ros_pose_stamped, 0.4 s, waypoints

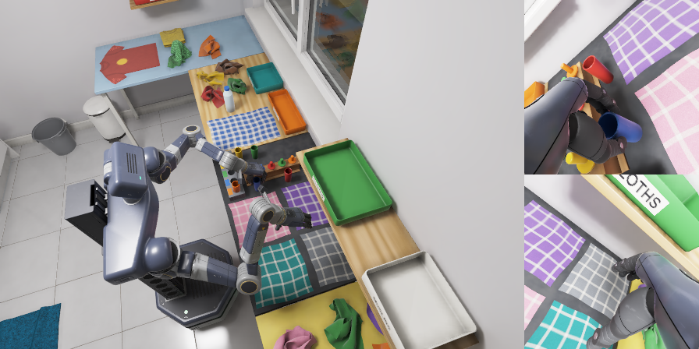R 558 -193 273, 0 0 -100, 100 0 0, 96, tips 15 -12 123, 21 106 124, 4 106 125, -13 107 122, -28 104 102. L 508 159 87, 0 0 -100, -100 0 0, 31, tips 15 -21 124, 24 -66 125, 6 -69 125, -10 -40 59, -21 -40 54. Base. Camera 361 -652 1338, 12 56 -82, 95 -29 -6
right_pose: {position: {x: 0.5581, y: -0.1931, z: 0.2727}, orientation: {x: -0.707, y: -0.707, z: 0.001, w: 0.001}}
right_gripper: {position: 0.0960}
right_thumb: {thumb_x: 0.0149, thumb_y: -0.0119, thumb_z: 0.1231}
right_index: {index_x: 0.0211, index_y: 0.1056, index_z: 0.1242}
right_middle: {middle_x: 0.0039, middle_y: 0.1062, middle_z: 0.1253}
right_ring: {ring_x: -0.0125, ring_y: 0.1067, ring_z: 0.1216}
right_little: {little_x: -0.0282, little_y: 0.1043, little_z: 0.1022}
left_pose: {position: {x: 0.5078, y: 0.1586, z: 0.0872}, orientation: {x: -0.708, y: 0.707, z: -0.001, w: 0.001}}
left_gripper: {position: 0.0312}
left_thumb: {thumb_x: 0.0152, thumb_y: -0.0214, thumb_z: 0.1242}
left_index: {index_x: 0.0236, index_y: -0.0665, index_z: 0.1251}
left_middle: {middle_x: 0.0057, middle_y: -0.0688, middle_z: 0.1255}
left_ring: {ring_x: -0.0096, ring_y: -0.0401, ring_z: 0.0590}
left_little: {little_x: -0.0213, little_y: -0.0402, little_z: 0.0536}
base: {forward: 0.0000, left: 0.0000, turn_left: 0.000}

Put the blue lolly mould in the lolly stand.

right_pose: {position: {x: 0.5579, y: -0.1930, z: 0.2727}, orientation: {x: -0.707, y: -0.707, z: 0.001, w: 0.001}}
left_pose: {position: {x: 0.4916, y: 0.1740, z: 0.1572}, orientation: {x: -0.707, y: 0.707, z: -0.001, w: 0.001}}
left_gripper: {position: 0.0170}
left_thumb: {thumb_x: 0.0162, thumb_y: -0.0363, thumb_z: 0.1212}
left_index: {index_x: 0.0226, index_y: -0.0595, index_z: 0.1231}
left_middle: {middle_x: 0.0057, middle_y: -0.0608, middle_z: 0.1225}
left_ring: {ring_x: -0.0097, ring_y: -0.0406, ring_z: 0.0578}
left_little: {little_x: -0.0214, little_y: -0.0414, little_z: 0.0513}
base: {forward: 0.0004, left: 0.0003, turn_left: -0.001}
